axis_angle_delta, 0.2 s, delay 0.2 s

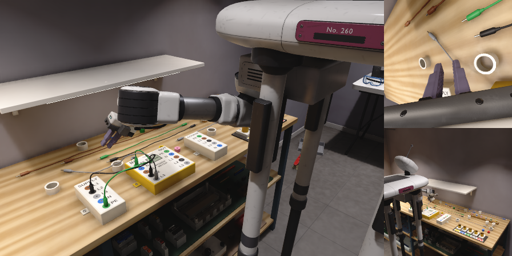R 700 261 114, 36 54 -76, -8 -79 -60, 17. Base. Camera -164 662 611, 64 -63 -43, -70 -71 0

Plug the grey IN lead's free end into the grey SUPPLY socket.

position: 5.6 7.7 -2.1; rotation: -0.39 -0.81 0.43 36.9; gripper: 4.8
base: 0.0 0.0 0.0
